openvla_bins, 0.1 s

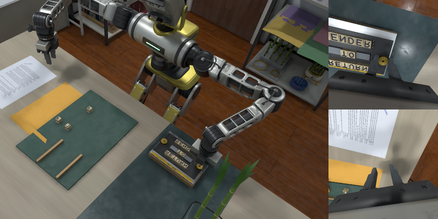R -527 -237 1352, -13 63 77, 21 -74 64, 35. L 143 225 1163, -13 63 77, 78 54 -31, 26. Base. Camera 1075, 13 -63 -77

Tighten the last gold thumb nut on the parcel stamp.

128 128 128 128 128 128 81 128 128 128 128 129 129 48 128 128 128
